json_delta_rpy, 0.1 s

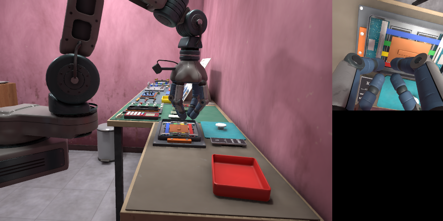R 476 -215 84, 1 0 -100, 97 24 1, 21, tips 0 -20 157, 20 0 158, 0 20 158, -21 0 157. Base. Camera -26 -689 240, 64 74 -21, 76 -65 3

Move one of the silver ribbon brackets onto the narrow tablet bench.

{"arm": {"position": {"x": -7.3, "y": 0.1, "z": 0.5}, "rotation": {"roll": -0.1, "pitch": 0.1, "yaw": -3.4}}}
